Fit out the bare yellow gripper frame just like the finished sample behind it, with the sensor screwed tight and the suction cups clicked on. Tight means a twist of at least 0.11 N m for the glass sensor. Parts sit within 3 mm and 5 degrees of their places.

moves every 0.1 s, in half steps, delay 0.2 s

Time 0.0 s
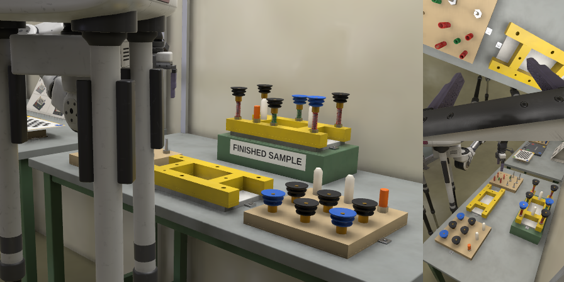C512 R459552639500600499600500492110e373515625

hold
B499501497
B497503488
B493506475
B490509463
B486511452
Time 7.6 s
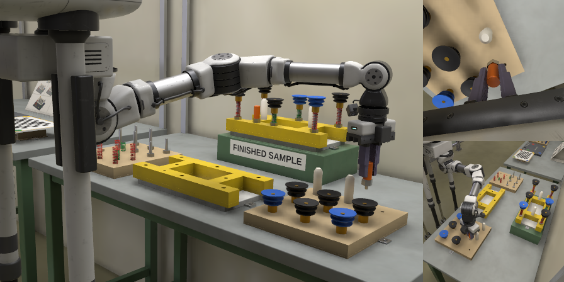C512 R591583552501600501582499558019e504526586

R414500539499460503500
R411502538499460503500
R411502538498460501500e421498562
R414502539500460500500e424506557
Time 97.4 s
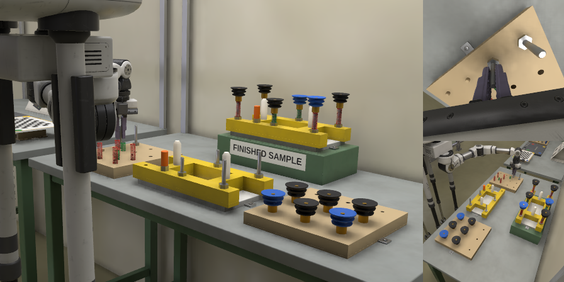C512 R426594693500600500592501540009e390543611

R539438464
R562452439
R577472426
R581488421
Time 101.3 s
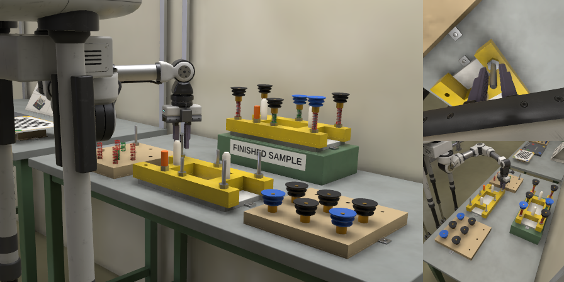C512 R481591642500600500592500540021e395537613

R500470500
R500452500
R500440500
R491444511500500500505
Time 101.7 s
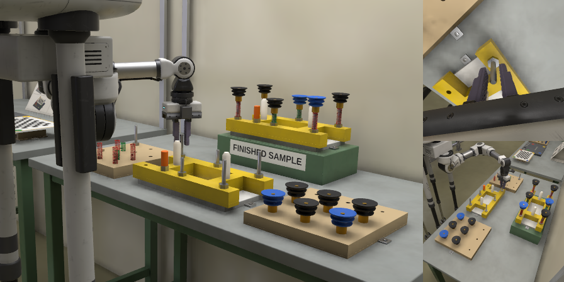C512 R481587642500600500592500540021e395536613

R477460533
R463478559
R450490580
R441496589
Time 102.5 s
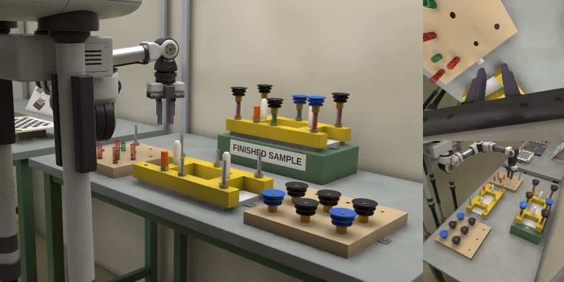C512 R465576665500600499592500540026e394532611

R438500594
R440502593
R440504593
R443512588
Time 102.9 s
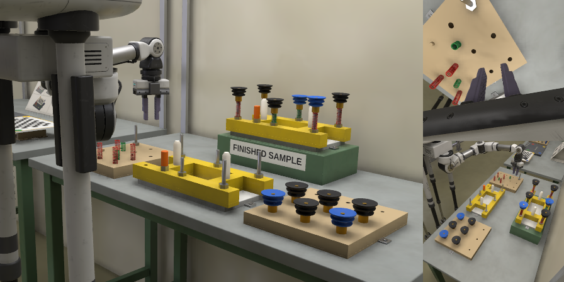C512 R450576686500600499592500540026e399533614

R447520583
R458526564
R474526542
R488520521
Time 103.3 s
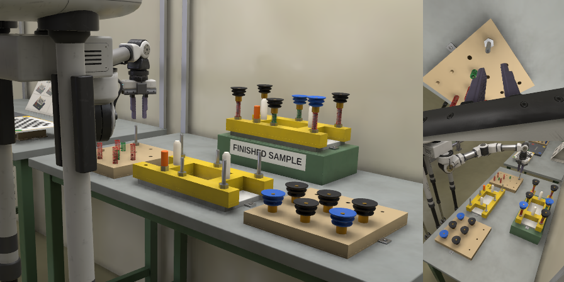C512 R439580703501600499592500540026e410535619

R498512507
R501504502501500502500
hold
hold
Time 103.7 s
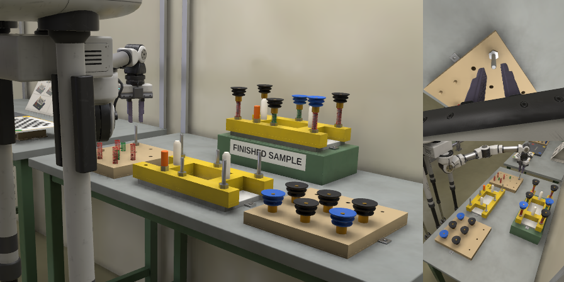C512 R437583705500600500592500540026e412537619

hold
R500514500
R500530500
R500548500
R498556501
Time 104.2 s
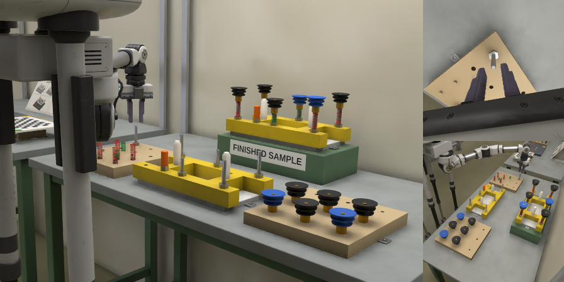C512 R437583705500600500592500540026e412537620

R500550500
R500534500
R500518500
hold
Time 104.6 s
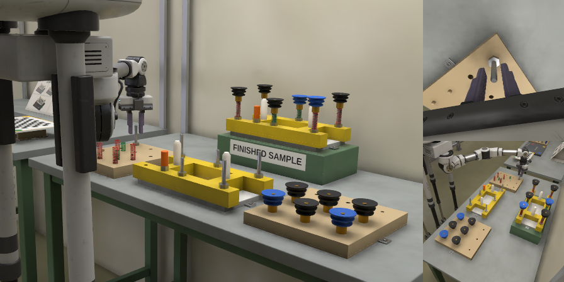C512 R437594705500600500592500540026e410542620

hold
R502498499500500500474
hold
R500500500
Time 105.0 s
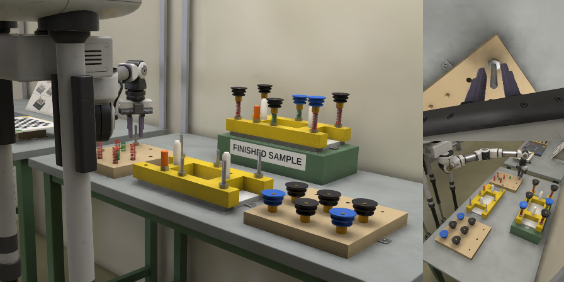C512 R437596705500600500592500540026e410543620

hold
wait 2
R500498500
R500482500
R500464500
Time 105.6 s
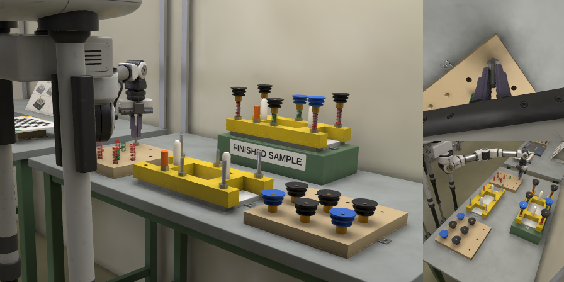C512 R437596705500600500592500540009e410543620

R501448496
R504446486
R509452457
R515462425
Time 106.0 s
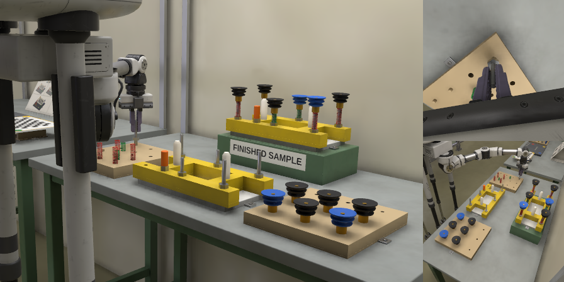C512 R437588705500600500592500540009e410539619

R517474404
R521484396
R522494394
R521498392
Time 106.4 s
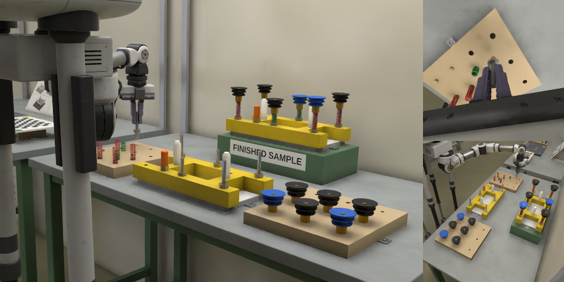C512 R440582692499600501592500540009e397536614

R521498392e444508466
R521498392e451508468
R522500394e458504470
R522500394e465496471
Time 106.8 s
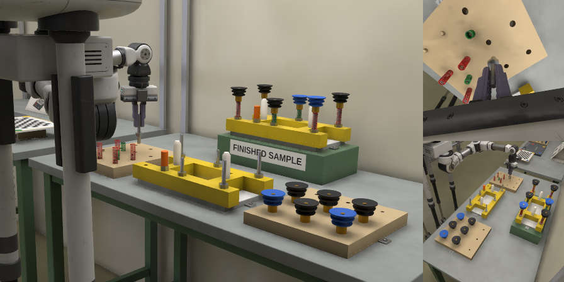C512 R445581670499600500592501540009e383535605

R522498394
R521498392
R521500392
R522502394
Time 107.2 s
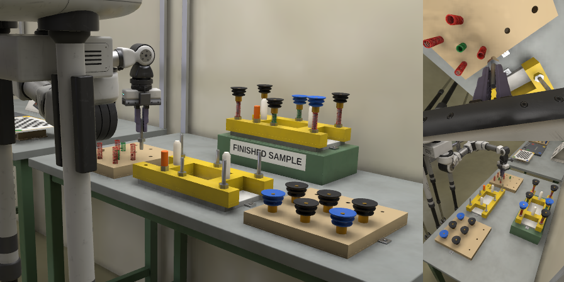C512 R450581648499600500592501540009e375535599

R520504403
R518506414
R513510437
R510510459
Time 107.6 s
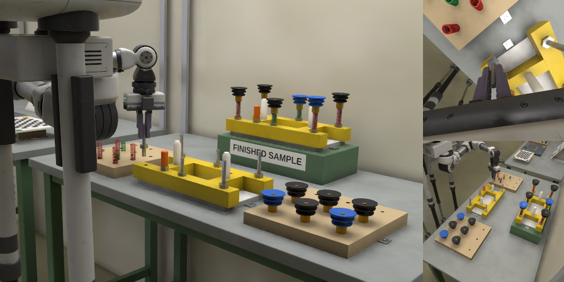C512 R454581626499600500592501540009e371534595

R506506481
R502502493
hold
hold
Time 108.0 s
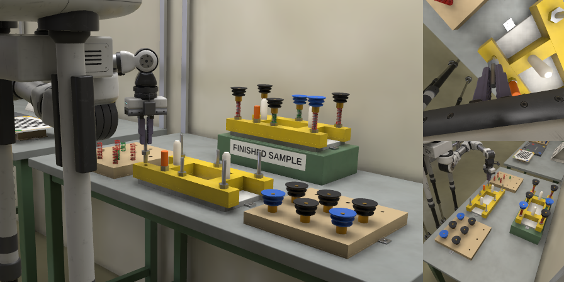C512 R457583617499600500592501540009e370534594

R500502500500502500500
R500506500
R500510500
R500514500
R500524500
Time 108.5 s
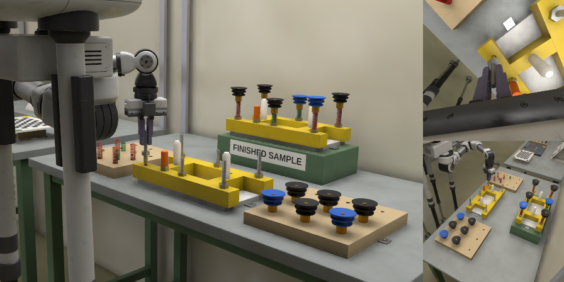C512 R456583616499600499592501539009e370534594

R500532500
R500530500
R500522500
R500510500
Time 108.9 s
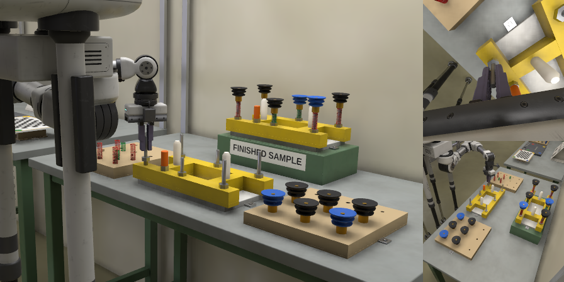C512 R457589616499600499592501539009e370537594

hold
hold
R500504500500500500512
hold
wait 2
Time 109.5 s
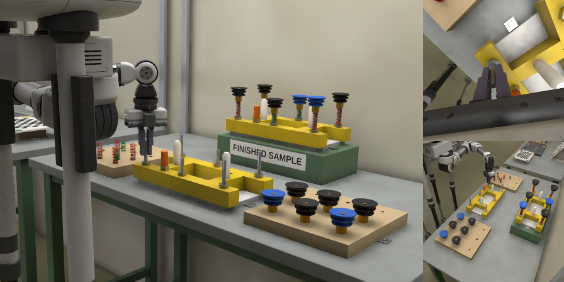C512 R457591616500600500592501539009e370538594

hold
hold
R500490500
R500472500
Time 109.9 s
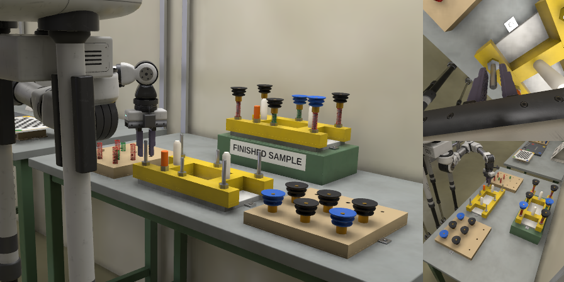C512 R457591616499600499592501539021e370538594

R500452500
R500440500
R496446512500500500511
R488464533
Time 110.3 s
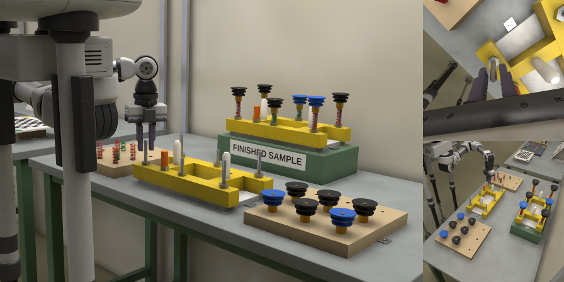C512 R457586616499600500592501539021e370536594

R478484560
R467498585
R462508597
R462514601
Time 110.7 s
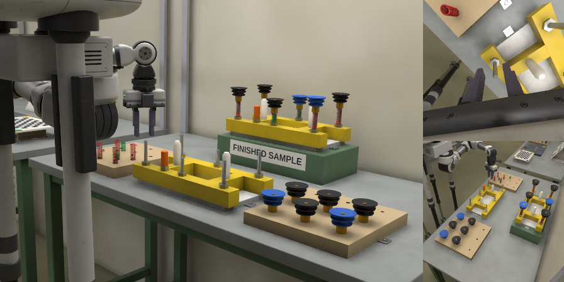C512 R454578623500600499592501539032e370533593

R464524596
R467536585
R475540563
R487538538
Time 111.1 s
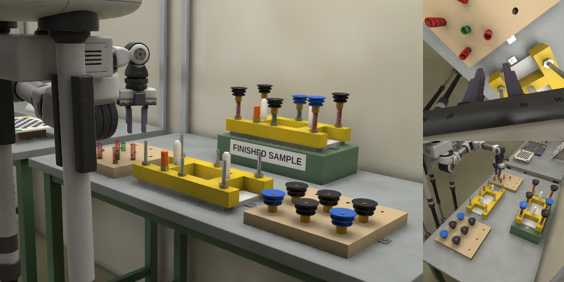C512 R445581645500600499592501539032e372537596

R495526516
R497512505
hold
hold
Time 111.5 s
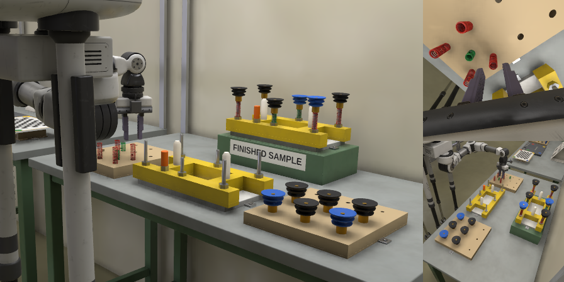C512 R442588652500600499592501539032e372540597

hold
R502512499500498500500
R502524499
R502538499
R500542500
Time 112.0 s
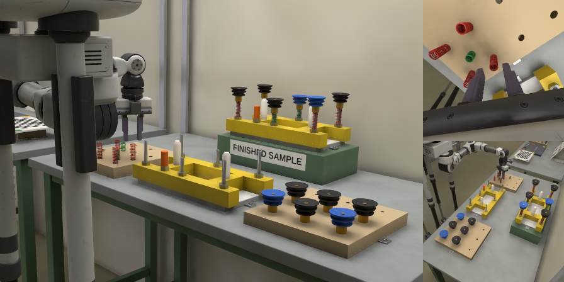C512 R442589652500600500592500539032e372540597

R500536500
R500526500
R500514500
hold
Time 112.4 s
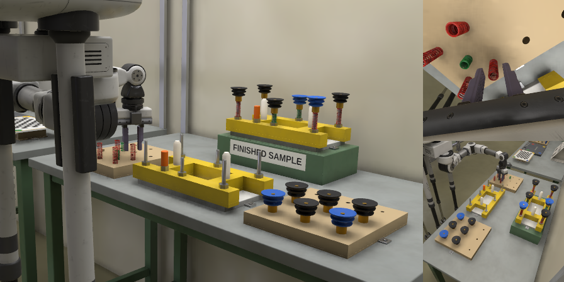C512 R442596652500600499592501540032e372544597

hold
R500500500500500500468
hold
hold
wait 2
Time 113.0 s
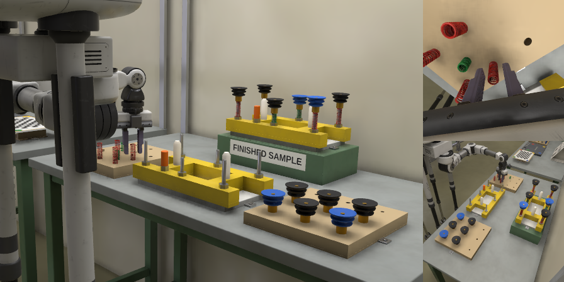C512 R442598652500600499592500540032e372545597

hold
R500496500
R502480499
R507460496
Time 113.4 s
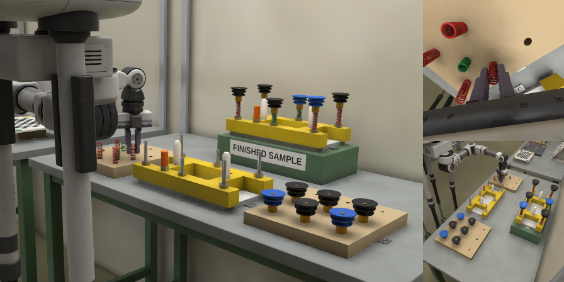C512 R442598652500600499592500540016e372545597

R526438483
R546428468
R567438453
R579456445
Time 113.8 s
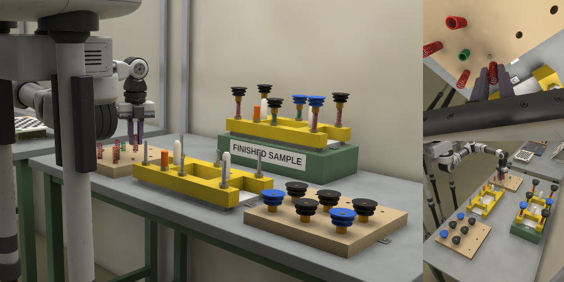C512 R446589650500600500592500540016e373541598

R586472440
R589482439
R591488438
R591490438
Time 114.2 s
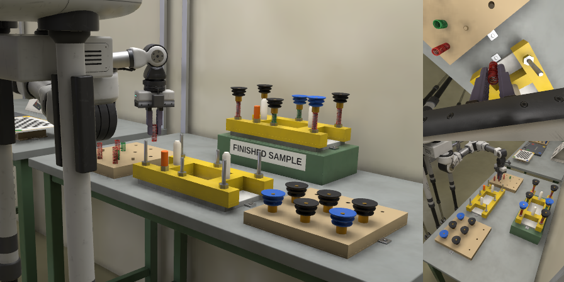C512 R462580639499600500592501540016e380534602

R589490439
R591490438
R591490436
R589490437
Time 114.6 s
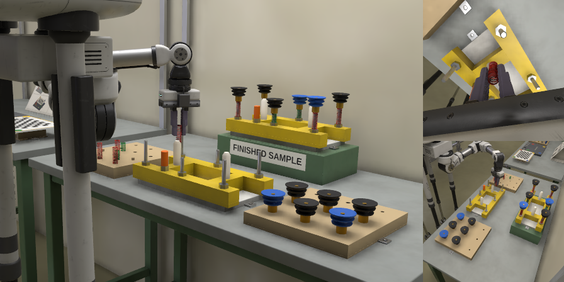C512 R482578626499600500592501540016e392530610

R589490437
R589490439
R591490438
R591490438
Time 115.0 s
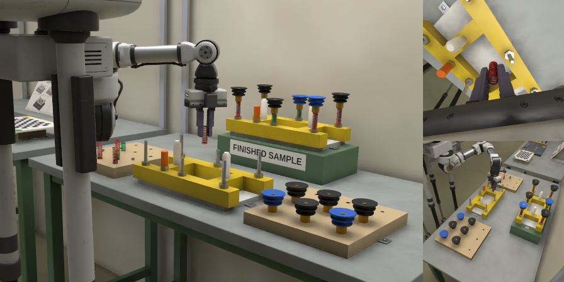C512 R501576613499600500592501540016e409526616

R589490439
R587492440
R584494443
R575496448
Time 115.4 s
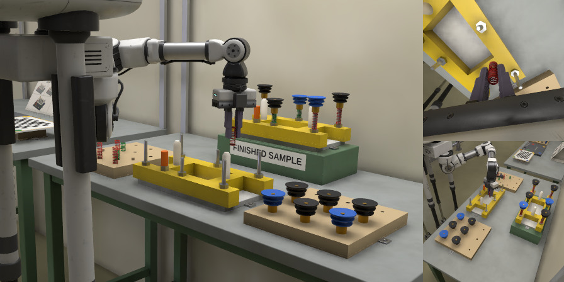C512 R522573599499600500592501540016e435521619

R554500461
R534502476
R518502490
hold
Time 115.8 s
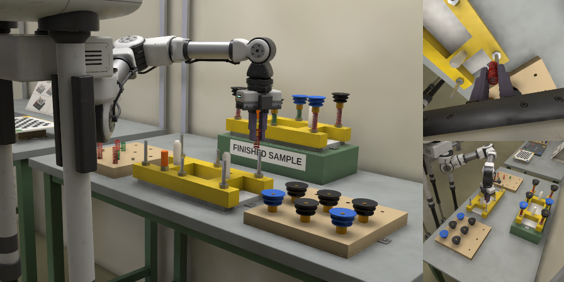C512 R534573591499600500592501540016e449520617

hold
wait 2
R499502498
R499506498502500499500
R499510498
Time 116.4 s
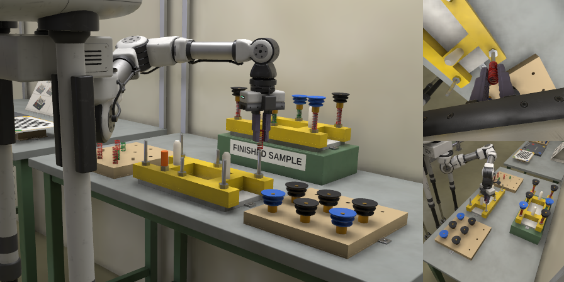C512 R535574591499600500592501540016e449520617

R500516500
R500532500
R500548500
R500558500
